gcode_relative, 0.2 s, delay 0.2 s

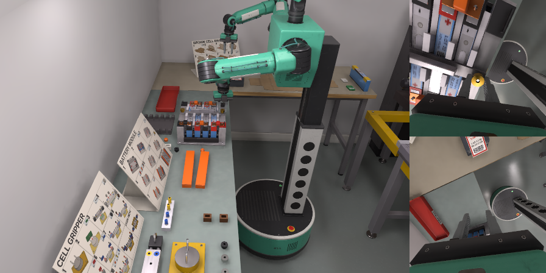R 354 -506 350, -1 0 -100, -98 21 1, 37. L 389 -65 137, -1 0 -100, -98 -18 1, 27. Base. Camera 446 1632 1056, 2 -84 -55, -100 -4 1

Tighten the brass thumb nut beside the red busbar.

T2 G91 G1 X0.0 Y0.0 Z0.0 A0.0 B0.0 C22.7 S35.7
